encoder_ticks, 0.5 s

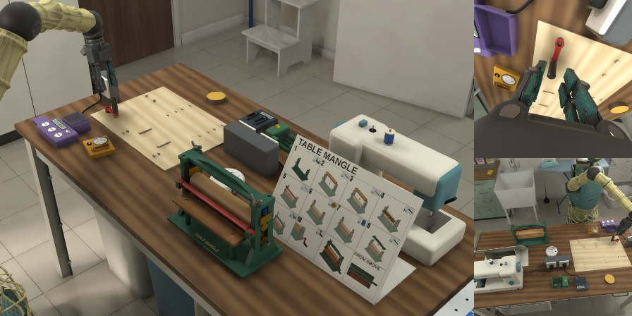R joints 137 -10 32 75 -29 -74 133, 795 100 144, -1 -26 -97, 100 -1 0, 35. Torso joints 448. Base. Camera -195 -1751 1204, 55 62 -57, 74 -67 -1
3608,1931,2417,2903,1723,1205,3566,35,448,0,0,2048

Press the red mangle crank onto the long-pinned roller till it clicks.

3591,1915,2410,2900,1728,1224,3575,35,448,0,0,2048
